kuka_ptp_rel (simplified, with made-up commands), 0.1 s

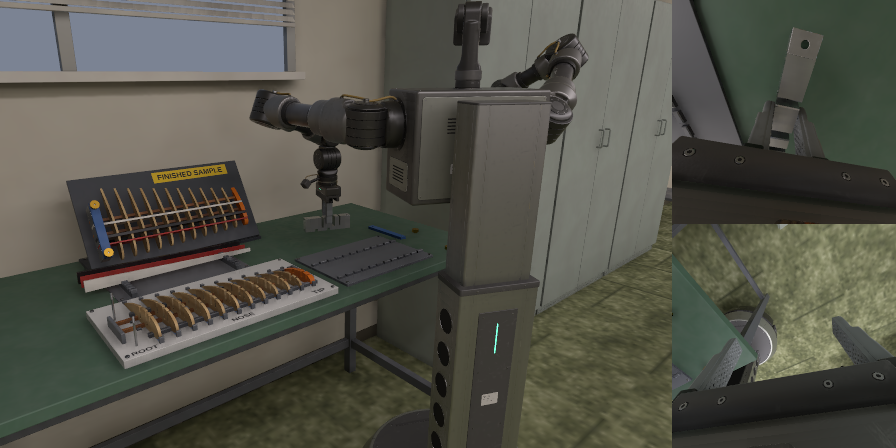R joints -49 140 30 110 -53 19 142, 493 -386 1029, 0 0 -100, 13 -99 0, 110. L joints 95 34 -115 108 -68 -3 78, 487 251 897, 0 1 -100, 100 9 0, 24. Torso joints 771. Base. Camera -1100 656 1383, 92 -25 -29, -26 -96 0

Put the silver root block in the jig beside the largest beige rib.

R: PTP_REL {A1 -0.05, A2 0.03, A3 0.00, A4 -0.07, A5 0.02, A6 0.02, A7 -0.02}
L: PTP_REL {A1 0.78, A2 3.49, A3 -1.13, A4 3.15, A5 0.17, A6 -1.08, A7 -2.50}
L: GRIP(0.0)
